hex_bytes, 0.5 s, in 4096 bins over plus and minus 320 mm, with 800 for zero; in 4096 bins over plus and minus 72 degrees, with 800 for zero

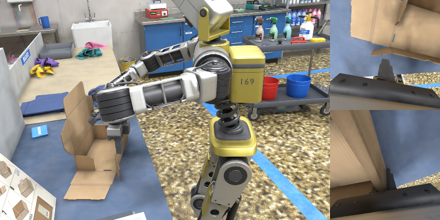R -245 684 1197, 29 96 -2, 6 1 100, 9. L -201 592 929, -4 100 1, 6 0 100, 0. Base. Camera 703, -2 42 91, 100 5 0

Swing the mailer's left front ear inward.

800800800800800800F047EA78F9888007DC7E9FFF800800800
